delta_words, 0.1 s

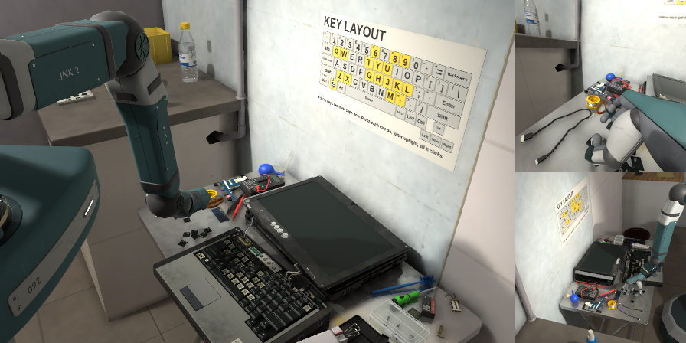R -183 666 913, -32 83 46, 78 -5 63, 14, tips 17 27 106, 17 68 107, 7 43 74. Base. Camera 695, 0 51 86, 100 0 0

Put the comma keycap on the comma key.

R left 1 down 3 tipnear 1 ccw 1 tipright 1 close 1t500500500i500500501m500500500 B500500500
